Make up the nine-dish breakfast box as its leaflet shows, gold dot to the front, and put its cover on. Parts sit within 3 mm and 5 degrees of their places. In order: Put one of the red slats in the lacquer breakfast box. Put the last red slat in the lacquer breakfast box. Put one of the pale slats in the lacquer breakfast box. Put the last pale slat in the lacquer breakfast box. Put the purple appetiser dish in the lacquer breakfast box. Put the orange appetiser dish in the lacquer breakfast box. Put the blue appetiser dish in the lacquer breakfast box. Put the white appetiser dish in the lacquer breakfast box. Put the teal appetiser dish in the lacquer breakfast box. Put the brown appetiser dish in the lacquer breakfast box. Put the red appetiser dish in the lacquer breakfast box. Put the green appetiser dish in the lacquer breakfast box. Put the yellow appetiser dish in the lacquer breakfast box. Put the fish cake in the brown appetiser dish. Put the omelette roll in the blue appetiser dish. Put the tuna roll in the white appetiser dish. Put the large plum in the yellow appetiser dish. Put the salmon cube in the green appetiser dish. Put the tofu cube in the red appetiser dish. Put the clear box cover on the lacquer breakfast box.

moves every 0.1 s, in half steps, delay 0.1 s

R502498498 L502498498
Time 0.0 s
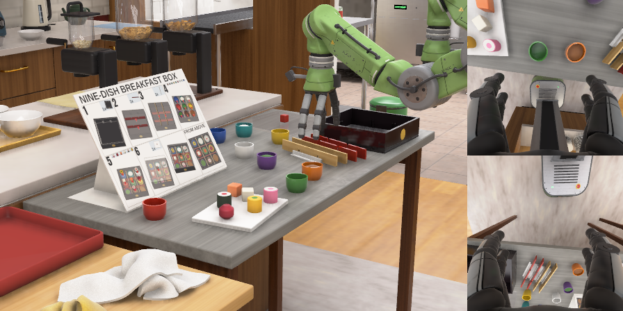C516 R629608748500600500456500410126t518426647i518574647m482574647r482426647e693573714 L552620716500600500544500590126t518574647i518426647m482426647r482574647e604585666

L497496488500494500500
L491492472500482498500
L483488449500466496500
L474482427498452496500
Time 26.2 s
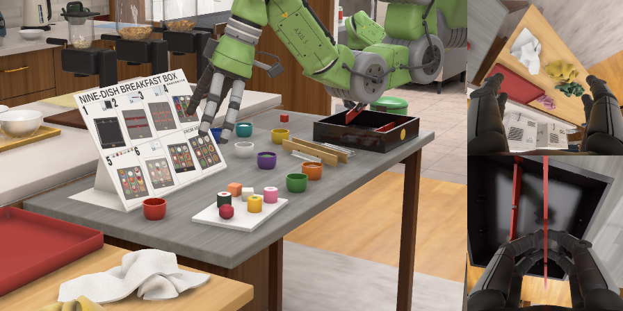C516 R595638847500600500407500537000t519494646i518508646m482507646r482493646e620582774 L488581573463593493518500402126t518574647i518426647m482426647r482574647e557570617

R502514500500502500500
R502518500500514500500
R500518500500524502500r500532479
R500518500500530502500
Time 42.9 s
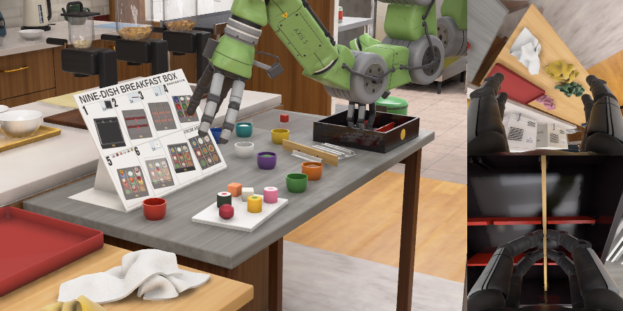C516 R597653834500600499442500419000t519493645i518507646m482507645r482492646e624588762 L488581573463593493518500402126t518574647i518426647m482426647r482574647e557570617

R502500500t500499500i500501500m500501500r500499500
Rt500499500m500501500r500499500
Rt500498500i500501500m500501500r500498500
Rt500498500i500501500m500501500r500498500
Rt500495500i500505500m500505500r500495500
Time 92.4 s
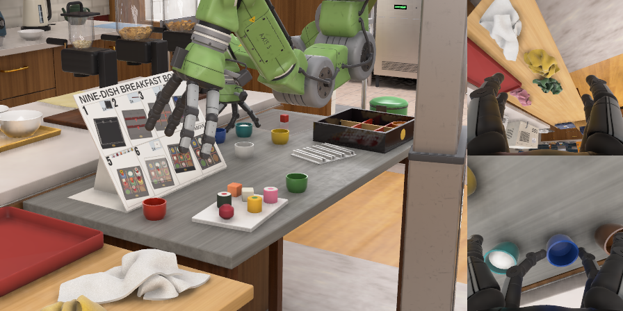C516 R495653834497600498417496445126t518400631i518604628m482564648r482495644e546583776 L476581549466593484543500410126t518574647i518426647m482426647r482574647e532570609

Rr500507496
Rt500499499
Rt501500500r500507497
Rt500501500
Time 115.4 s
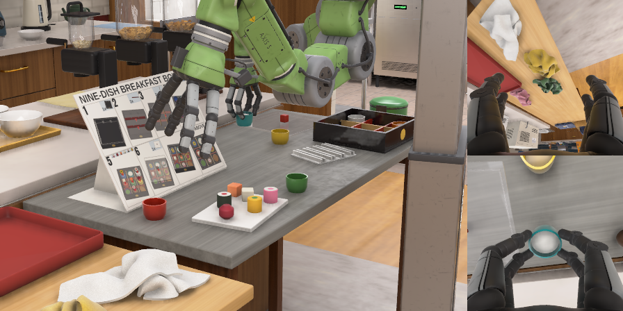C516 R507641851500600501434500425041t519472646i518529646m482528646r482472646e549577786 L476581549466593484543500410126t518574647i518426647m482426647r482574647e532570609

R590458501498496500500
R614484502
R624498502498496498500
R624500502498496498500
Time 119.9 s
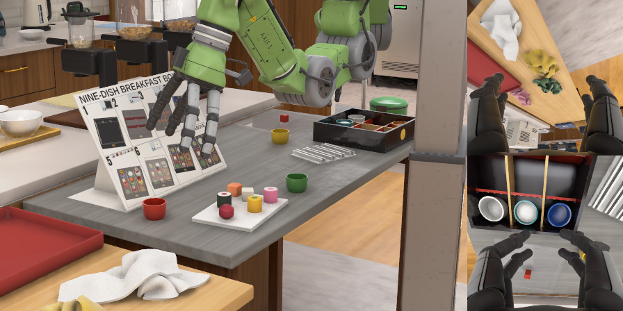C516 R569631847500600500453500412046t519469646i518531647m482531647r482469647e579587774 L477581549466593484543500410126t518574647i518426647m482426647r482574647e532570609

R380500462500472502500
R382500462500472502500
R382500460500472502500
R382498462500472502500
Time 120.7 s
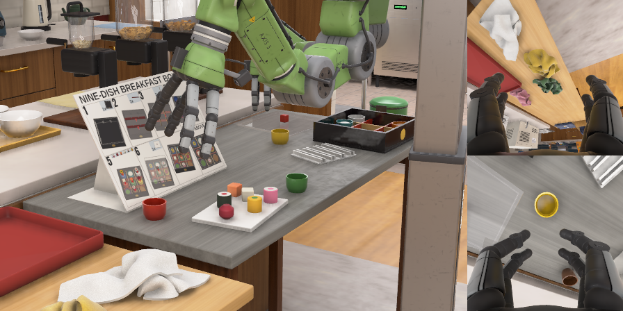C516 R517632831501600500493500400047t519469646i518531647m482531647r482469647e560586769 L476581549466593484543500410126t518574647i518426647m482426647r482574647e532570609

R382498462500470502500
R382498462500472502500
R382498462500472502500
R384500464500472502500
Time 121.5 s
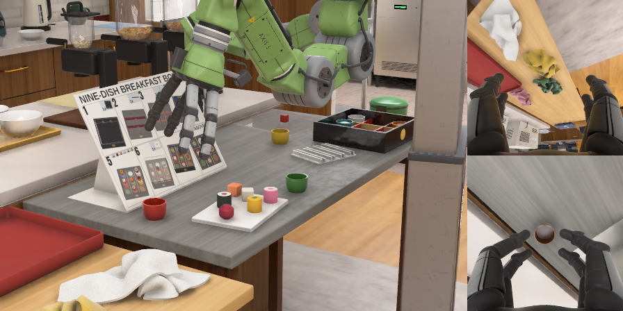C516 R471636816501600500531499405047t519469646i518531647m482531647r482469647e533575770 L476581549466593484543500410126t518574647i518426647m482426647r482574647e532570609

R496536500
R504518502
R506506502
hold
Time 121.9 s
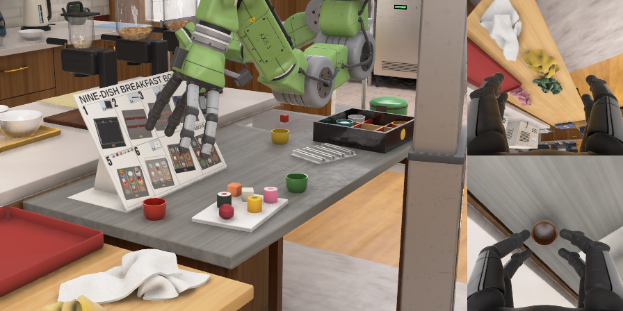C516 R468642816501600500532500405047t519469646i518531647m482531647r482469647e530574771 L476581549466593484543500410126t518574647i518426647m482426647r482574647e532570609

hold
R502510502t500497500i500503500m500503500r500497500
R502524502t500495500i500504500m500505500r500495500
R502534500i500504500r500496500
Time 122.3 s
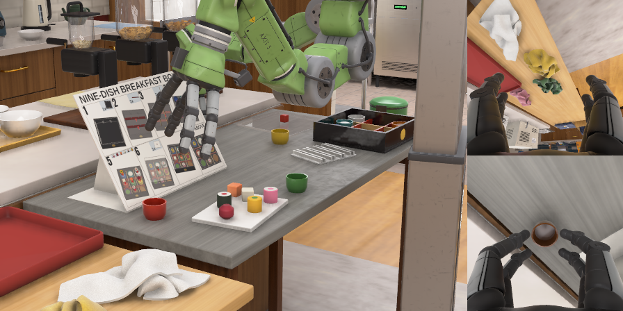C516 R468644816500600500532500405049t519468646i518532647m482532647r482468647e531574771 L476581549466593484543500410126t518574647i518426647m482426647r482574647e532570609

R502534500
R504530500
R502522500
R502510500
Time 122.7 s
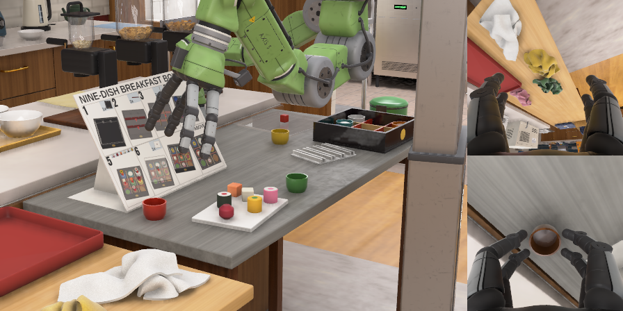C516 R469651816501600500532499405055t519464646i518535647m482535647r482465647e530574771 L476581549466593484543500410126t518574647i518426647m482426647r482574647e532570609

hold
hold
Rt500503500i500497500m500497500r500503500
Rt500505500i500495500m500495500r500505500
Rm500495500
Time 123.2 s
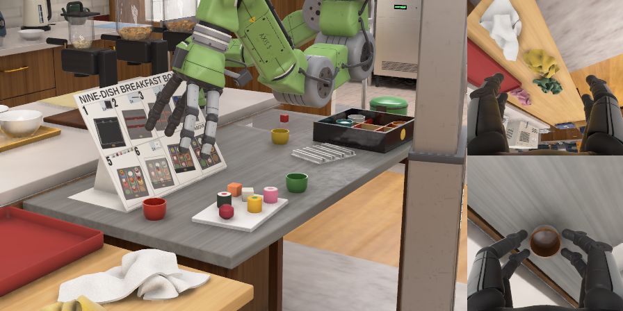C516 R468652816500600500532500405051t519466646i518534647m482534647r482467647e530574772 L476581549466593484543500410126t518574647i518426647m482426647r482574647e532570609

Rt500505500i500495500m500495500r500505500
Rt500505500i500495500m500495500r500505500
Rt500505500i500495500m500495500r500505500
Rt500501500i500499500m500495500r500501500
Rt500502499i500496499m500496499r500504499
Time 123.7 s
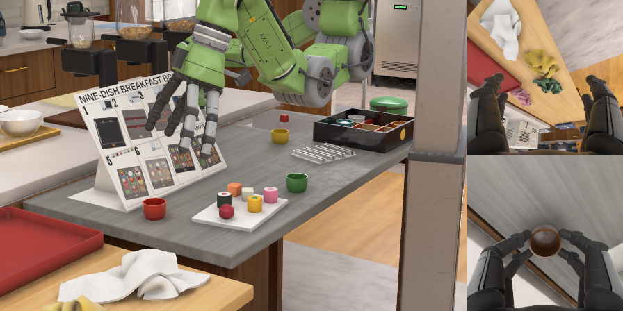C516 R468652816500600500532500405042t519472647i518530647m482529647r482471647e530574772 L476581549466593484543500410126t518574647i518426647m482426647r482574647e532570609

Rt500506499i500490498m500491498r500509498
hold
Rt500506499i500491498
Rr500509498
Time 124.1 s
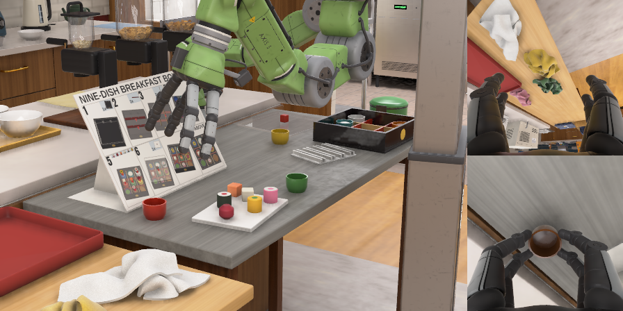C516 R468652816500600500532500405041t519472647i518528647m482527647r482472647e530574772 L476581549466593484543500410126t518574647i518426647m482426647r482574647e532570609

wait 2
R502482500
R502464500
R504442500
R510426501
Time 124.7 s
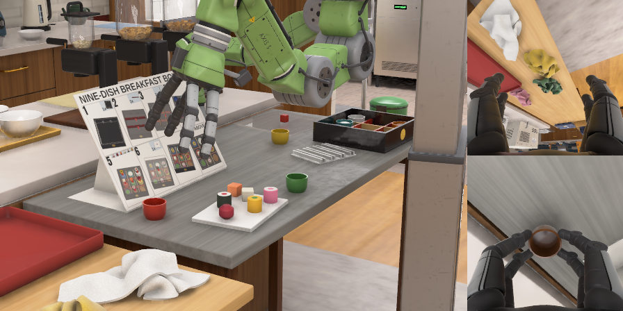C516 R468648816500600500532500405041t519472647i518528647m482527647r482472647e530574771 L476581549466593484543500410126t518574647i518426647m482426647r482574647e532570609

R530422508500506500500
R557432517500512500500
R589460527498516500500
R610484534498520498500
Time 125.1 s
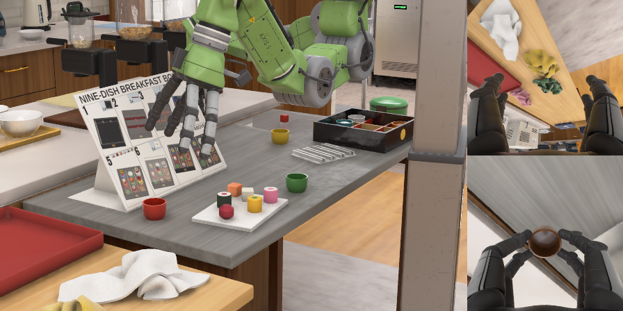C516 R476632818499600501527501404041t519472647i518528647m482527647r482472647e539579770 L476581549466593484543500410126t518574647i518426647m482426647r482574647e532570609

R620498536498522498500
R620500536500524498500
R620500534500524498500
R620500534498524498500
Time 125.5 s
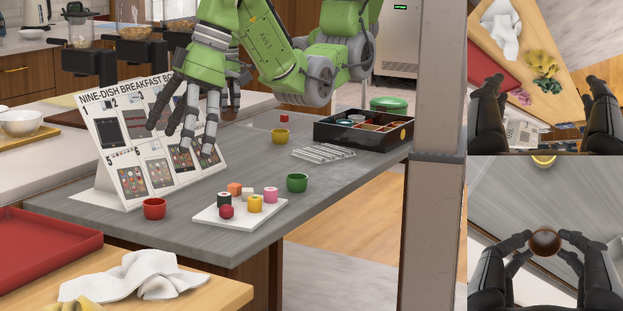C516 R498631825499600501513501401041t519472647i518528647m482527647r482472647e550584769 L477581549466593484543500410126t518574647i518426647m482426647r482574647e532570609

R620500536498522498500
R620500536500522498500
R618500536500522498500
R612502534500522498500
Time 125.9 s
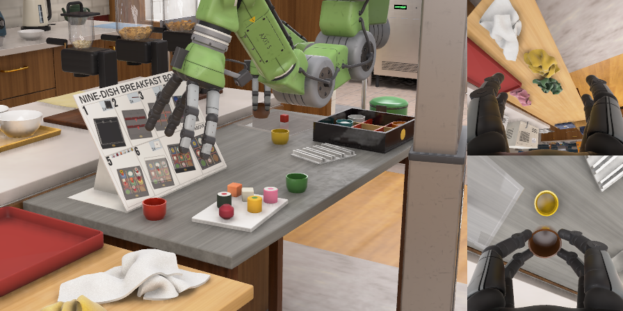C516 R523631832499600500497500400041t519472647i518528647m482527647r482472647e562587768 L476581549466593484543500410126t518574647i518426647m482426647r482574647e532570609

R599500529500520498500
R581500522500516498500
R557498517500510498500
R538500510500506498500
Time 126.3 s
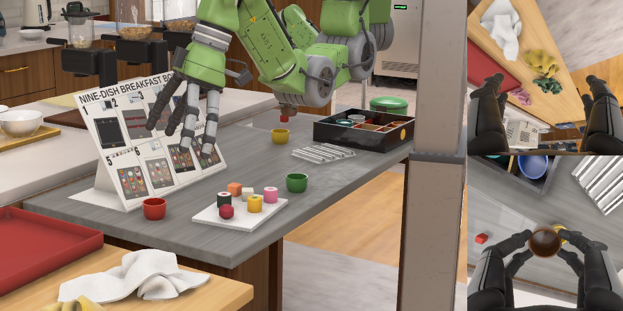C516 R545632839499600500481500402041t519472647i518528647m482527647r482472647e571588768 L477581549466593484543500410126t518574647i518426647m482426647r482574647e532570609

R520500505500504500500
hold
hold
R502498498500500498500
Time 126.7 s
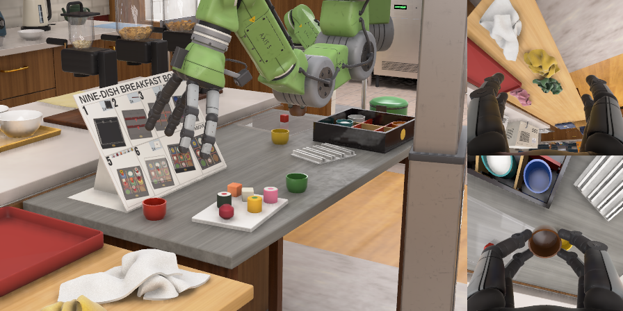C516 R548632840499600500479500402041t519472647i518528647m482527647r482472647e571588769 L476581549466593484543500410126t518574647i518426647m482426647r482574647e532570609

hold
hold
B500501500
B495508500
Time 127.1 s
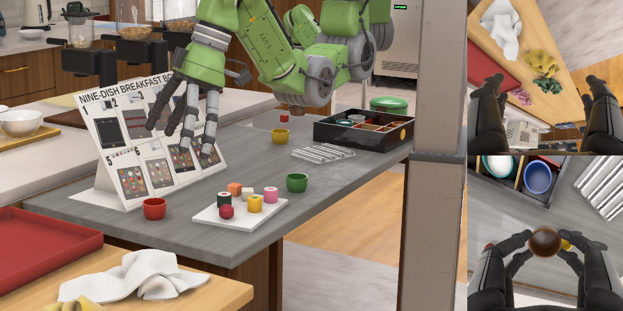C516 R548632840500600500479500402041t519472647i518528647m482527647r482472647e571588768 L476581549466593484543500410126t518574647i518426647m482426647r482574647e532570609

B488520500
B479533500
R505488486 B474542500
B471546500
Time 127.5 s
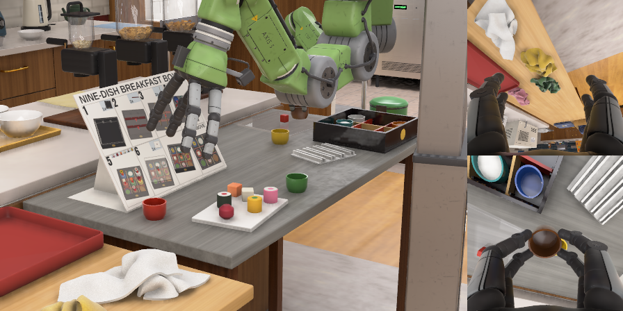C516 R551633830500600499479500402041t519472647i518528647m482527647r482472647e575588754 L479580540466593483543499410126t518574647i518426647m482426647r482574647e535570595

B472544500
B476537500
B484525500
B493511500
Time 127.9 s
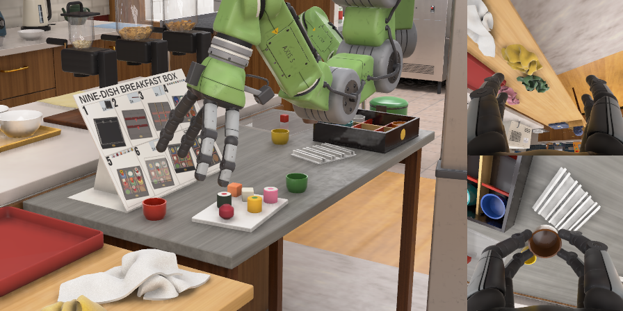C516 R556630808500600501479501402041t519472647i518528647m482527647r482472647e579588739 L484582517466593485543501410126t518574647i518426647m482426647r482574647e539570580

hold
hold
hold
hold
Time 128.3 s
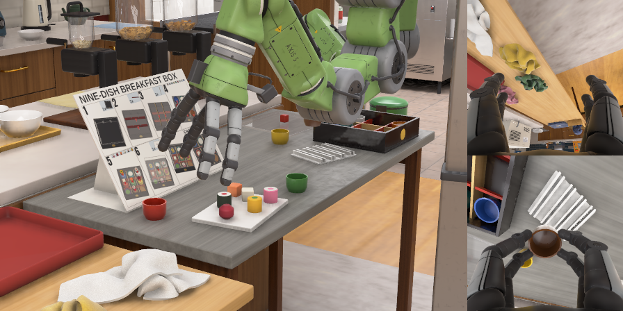C516 R557632808500600500479500402041t519472647i518528647m482527647r482472647e579588736 L485581517466593484543500410126t518574647i518426647m482426647r482574647e540570577

hold
hold
hold
hold
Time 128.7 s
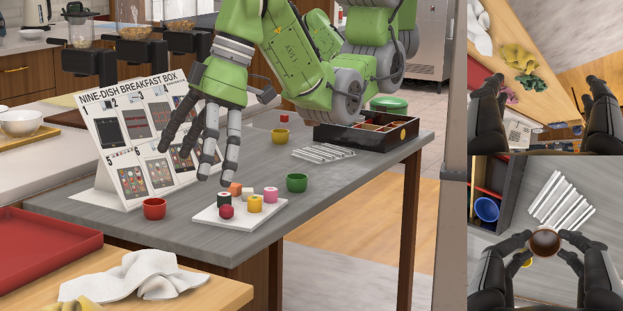C516 R557631806500600501479501402041t519472647i518528647m482527647r482472647e579588736 L485581515466593484543500410126t518574647i518426647m482426647r482574647e540570576

hold
hold
R520498505500504500500
R540496510500508500500
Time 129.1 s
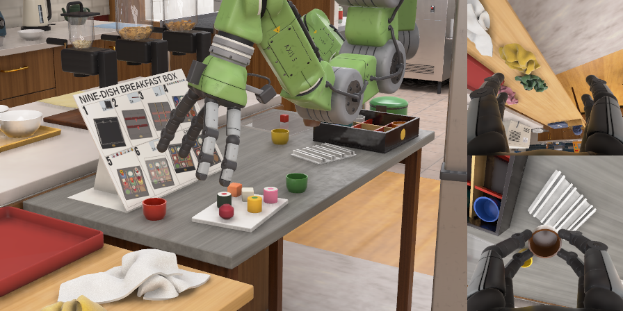C516 R557632807500600500479500402041t519472647i518528647m482527647r482472647e580588736 L484581517466593484543500410126t518574647i518426647m482426647r482574647e540570576

R563498521500512500500
R583500530500516500500
R602500539500520500500
R616498544500522500500
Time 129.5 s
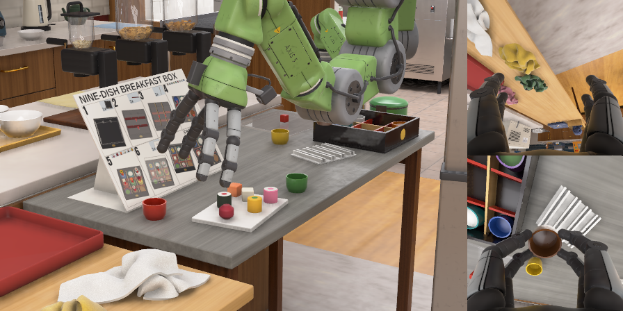C516 R568632811500600500471500404041t519472647i518528647m482527647r482472647e583587738 L485581516466593484543500410126t518574647i518426647m482426647r482574647e540570576

R622500544500522500500
R622500544500524500500
R622498544502524498500
R618498542502522498500
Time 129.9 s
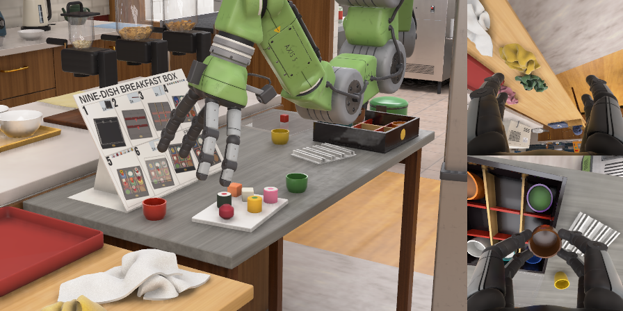C516 R597632822499600499453499412041t519472647i518528647m482527647r482472647e595583748 L485581516466593484543500410126t518574647i518426647m482426647r482574647e540570576

R602498535502520500500
R583500530502516500500
R553510519500512498500
R526520507
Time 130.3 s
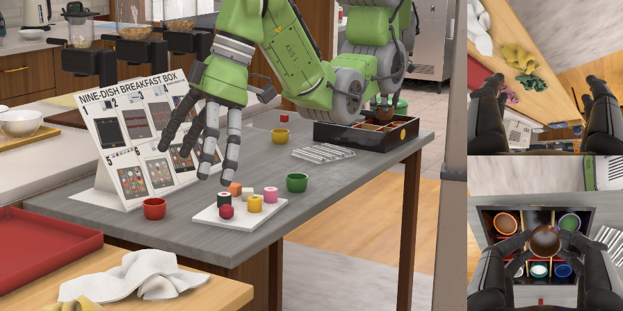C516 R617633830499600499442499419041t519472647i518528647m482527647r482472647e603579755 L485581516466593484543500410126t518574647i518426647m482426647r482574647e540570576

R506516502
hold
hold
R500498496502500500500
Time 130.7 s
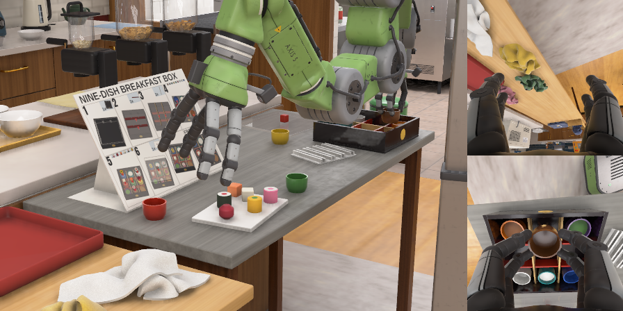C516 R619635830500600499441499419041t519472647i518528647m482527647r482472647e603579756 L485581517466593484543500410126t518574647i518426647m482426647r482574647e540570576

hold
R500498498
hold
hold
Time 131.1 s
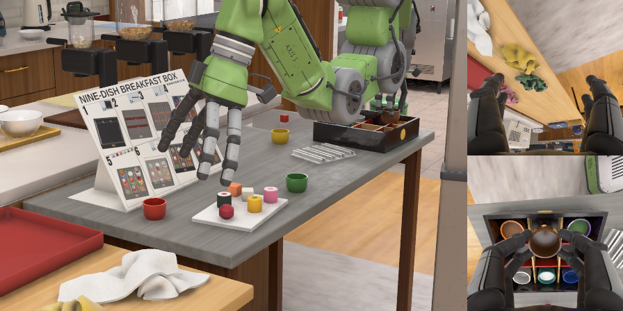C516 R618635830500600500441500419041t519472647i518528647m482527647r482472647e603580755 L485581516466593484543500410126t518574647i518426647m482426647r482574647e540570576

hold
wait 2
R500516496
R502536496
R502552496
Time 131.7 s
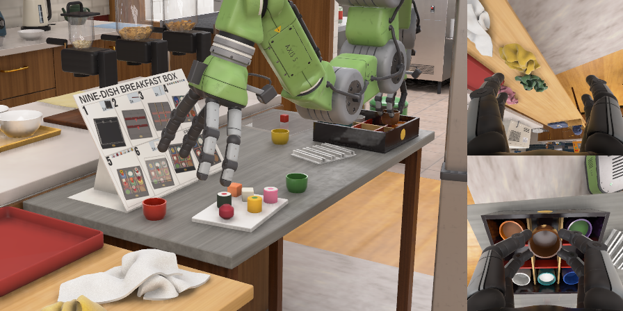C516 R618638830500600500441500419041t519472647i518528647m482527647r482472647e603580755 L485581516466593484543500410126t518574647i518426647m482426647r482574647e540570576

R502556498
R500548498
R500532498
R500514498
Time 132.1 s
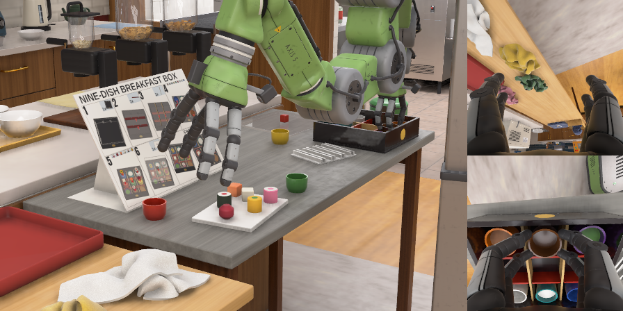C516 R618649830500600499441499419041t519472647i518528647m482527647r482472647e603582755 L485581517466593484543500410126t518574647i518426647m482426647r482574647e540570576

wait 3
Rt500503499i501496499m501496499r501504499
Rt499500500i500499500m500499500r500501500
Rt500499500i500501500m500501500r500499500
Rt500498500i500502500m500502500r500498500
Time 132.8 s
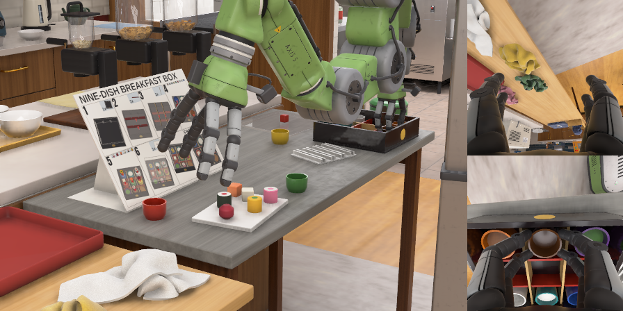C516 R619650830500600500441500419041t519472647i518529647m482528647r482471647e603582755 L485581516466593484543500410126t518574647i518426647m482426647r482574647e540570576

Rt500498500i500502500m500502500r500498500
Rt500498500i500502500m500502500r500498500
Ri500501500
Rm500502500
